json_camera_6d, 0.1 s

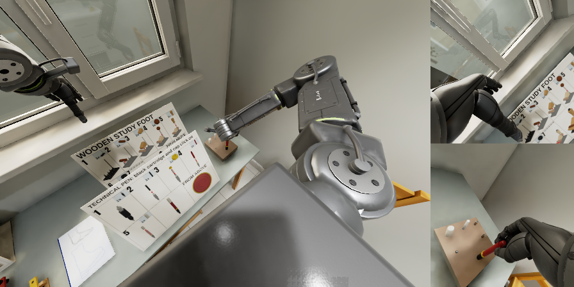R 63 -26 711, -1 57 82, 42 -74 52, 1, tips 12 33 104, 21 49 106, 5 43 104, -9 36 47, -18 35 43. L -362 -94 384, 0 57 82, 59 66 -46, 81, tips 13 10 103, 18 -89 104, 3 -90 105, -11 -90 102, -24 -88 86. Base. Head -36 55. Camera 705, 0 -57 -82
{"right": {"position": [0.063, -0.026, 0.711], "rotation": [-0.908, -0.349, 0.232, 0.420, -0.745, 0.519], "gripper": 0.001, "thumb": [0.012, 0.033, 0.104], "index": [0.021, 0.049, 0.106], "middle": [0.005, 0.043, 0.104], "ring": [-0.009, 0.036, 0.047], "little": [-0.018, 0.035, 0.043]}, "left": {"position": [-0.362, -0.094, 0.384], "rotation": [0.808, -0.484, 0.337, 0.590, 0.664, -0.460], "gripper": 0.081, "thumb": [0.013, 0.010, 0.103], "index": [0.018, -0.089, 0.104], "middle": [0.003, -0.090, 0.105], "ring": [-0.011, -0.090, 0.102], "little": [-0.024, -0.088, 0.086]}, "base": [0.000, 0.000, 0.000], "head": [-0.630, 0.965]}

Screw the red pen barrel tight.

{"right": {"position": [0.065, -0.023, 0.717], "rotation": [-0.743, -0.552, 0.379, 0.670, -0.611, 0.422], "gripper": 0.000, "thumb": [0.022, 0.050, 0.096], "index": [0.017, 0.033, 0.099], "middle": [0.005, 0.039, 0.102], "ring": [-0.008, 0.036, 0.047], "little": [-0.018, 0.034, 0.043]}, "left": {"position": [-0.363, -0.095, 0.385], "rotation": [0.808, -0.484, 0.337, 0.590, 0.662, -0.462], "gripper": 0.081, "thumb": [0.013, 0.010, 0.103], "index": [0.018, -0.089, 0.104], "middle": [0.003, -0.090, 0.105], "ring": [-0.011, -0.090, 0.102], "little": [-0.024, -0.088, 0.086]}, "base": [0.000, 0.000, 0.000], "head": [-0.630, 0.965]}
